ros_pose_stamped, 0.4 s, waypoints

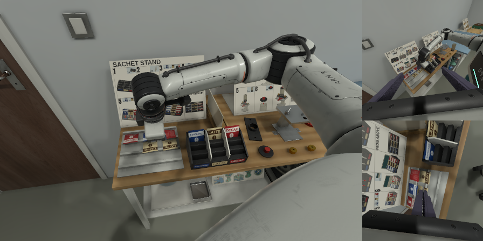R 498 -177 140, 33 -15 -93, -85 37 -36, 3. L 332 83 463, 34 -78 -53, -90 -43 7, 128. Base. Camera 139 -44 571, 60 -39 -70, -54 -84 0
right_pose: {position: {x: 0.4980, y: -0.1769, z: 0.1398}, orientation: {x: -0.538, y: 0.822, z: -0.155, w: 0.101}}
right_gripper: {position: 0.0033}
left_pose: {position: {x: 0.3325, y: 0.0828, z: 0.4625}, orientation: {x: 0.750, y: -0.451, z: 0.394, w: 0.281}}
left_gripper: {position: 0.1280}
base: {forward: 0.0000, left: 0.0000, turn_left: 0.000}

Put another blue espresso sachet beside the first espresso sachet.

right_pose: {position: {x: 0.4474, y: -0.2742, z: 0.1782}, orientation: {x: -0.545, y: 0.838, z: 0.026, w: -0.020}}
right_gripper: {position: 0.0063}
left_pose: {position: {x: 0.3326, y: 0.0825, z: 0.4625}, orientation: {x: 0.750, y: -0.451, z: 0.393, w: 0.281}}
